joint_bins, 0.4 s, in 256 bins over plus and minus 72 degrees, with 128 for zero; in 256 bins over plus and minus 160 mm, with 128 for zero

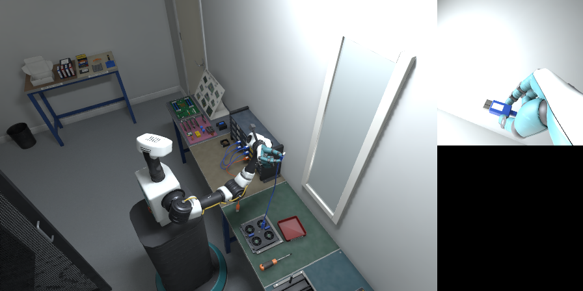R joints 67 -4 79 -115 -88 135, 450 -344 666, 36 -88 31, -92 -38 -2, 8, tips 15 30 124, 15 61 125, 6 45 62, -10 43 56, -22 42 51. Torso joints 403. Base. Camera -148 -930 1564, 33 63 -70, 85 -52 -6

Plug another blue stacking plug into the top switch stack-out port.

128 128 128 128 128 128 0 128 128 128 128 128 128 128 128 128 128 128 128 128 128 128 128 137 222 128
